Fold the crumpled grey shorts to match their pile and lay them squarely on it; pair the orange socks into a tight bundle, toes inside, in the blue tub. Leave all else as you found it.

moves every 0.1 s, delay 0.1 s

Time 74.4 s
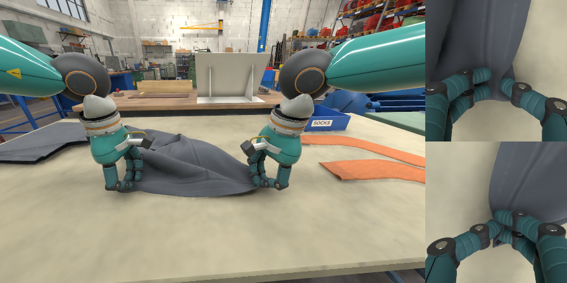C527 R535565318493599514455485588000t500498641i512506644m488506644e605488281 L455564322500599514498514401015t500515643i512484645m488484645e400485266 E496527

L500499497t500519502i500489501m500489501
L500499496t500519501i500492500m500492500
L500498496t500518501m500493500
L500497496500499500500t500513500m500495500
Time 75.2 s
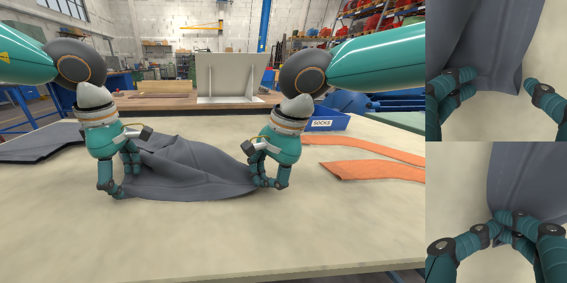C527 R535565318493599514455485588000t500498641i512506644m488506644e605488280 L454559319499599511511511401050t500538645i512472646m488471646e399483266 E496527

L499486498496484500500t500497501i500496501
L499487498496484499500
L499491500497482499500
L498496501498482499500
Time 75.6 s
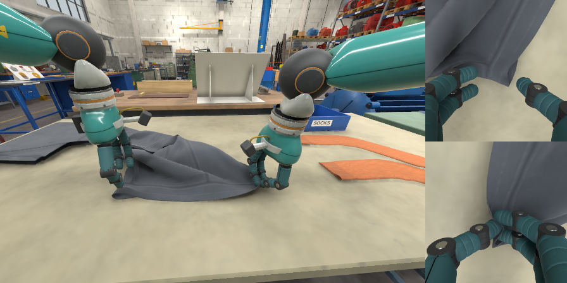C527 R535565318493599514455485588000t500498641i512506644m488506644e605488280 L454553318498600505535505406044t500532646i512471647m488471646e400481266 E496527

L498500502499482499500
L498500502499482499500
L499500502499482499500
L498499502499482499500
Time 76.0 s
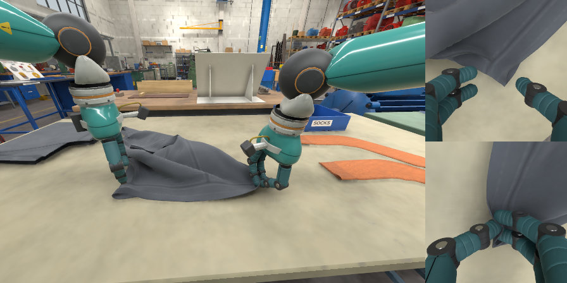C527 R535565318493599514455485588000t500498641i512506644m488506644e605488281 L453553319499600503559503419044t500531646i512471647m488471646e400481267 E496527

L498499502499482499500
L498500502499482498500
L498500501499482498500
L498499502499482499500
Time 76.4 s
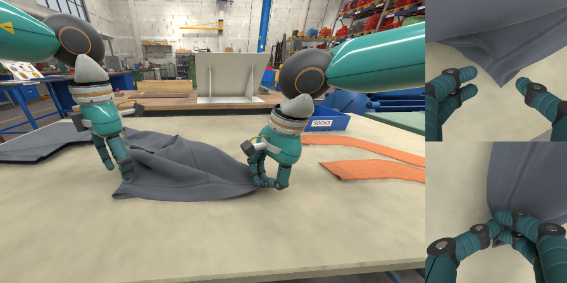C527 R535565318493599514455485588000t500498641i512506644m488506644e605488280 L452553320501600501578500438044t500531646i512471647m488471646e400481267 E496527

L498499502499482499500
L499500502499482499500
L498500502499482499500
L498499502499482499500
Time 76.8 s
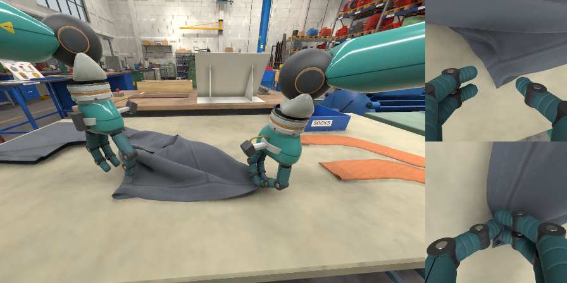C527 R535565318493599514455485588000t500498641i512506644m488506644e605488280 L452552320502600500592498461044t500531646i512471647m488471646e400482266 E496527

L498499502500482499500
L498500501500482499500
L498500501499482499500
L498499502499483498500
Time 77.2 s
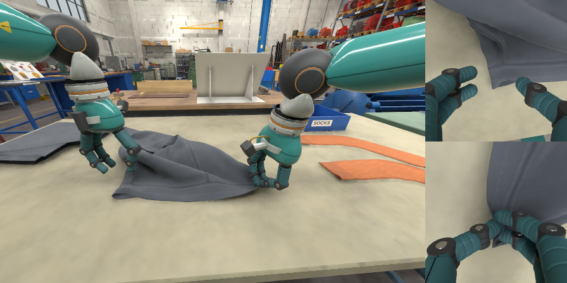C527 R535565318493599514455485588000t500498641i512506644m488506644e605488280 L451552321504600500599496487044t500531646i512471647m488471646e399482266 E496527

L499499502499490499500
L500500500500497500500
hold
L500500500500500500500
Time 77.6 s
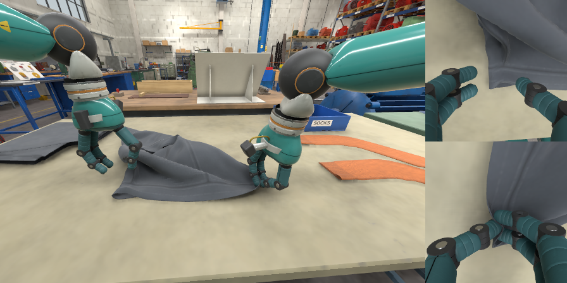C527 R535565318493599514455485588000t500498641i512506644m488506644e605488280 L451552321505600500600495500044t500531646i512471647m488471646e399483265 E496527

hold
L500501499
L497507495500498501500
L493514490500497503500
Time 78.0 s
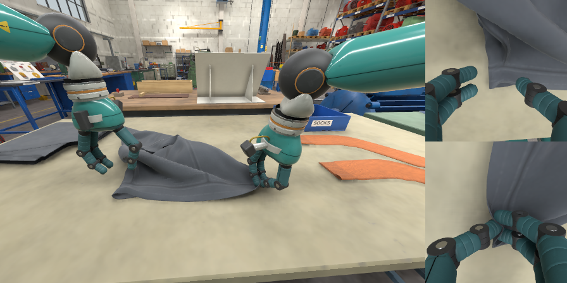C527 R535565318493599514455485588000t500498641i512506644m488506644e605488280 L450552321505600500600495500044t500531646i512471647m488471646e399483265 E496527

L492518488500496504500
L492517489500496503500
L495513493500497502500
L498509497
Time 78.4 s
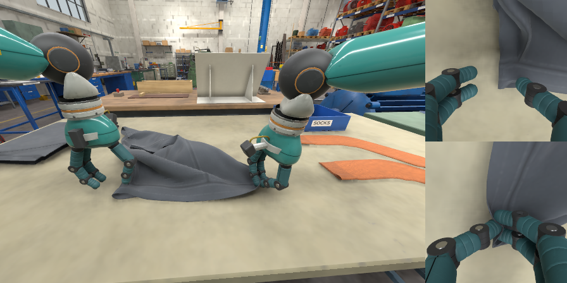C527 R535565318493599513455485588000t500498641i512506644m488506644e605488280 L447559317501600500600499506044t500531646i512471647m488471646e397485263 E496527

L500508500
L500507500
L500507500
L500507500
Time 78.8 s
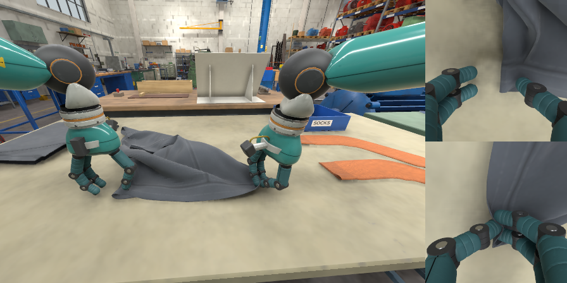C527 R535565318493599513455485588000t500498641i512506644m488506644e605488280 L447562316500600500600500506044t500531646i512471647m488471646e397487263 E496527

hold
hold
hold
L501501500t500497500i500502500m500501500
L502501500t500492498i500507498m500506499
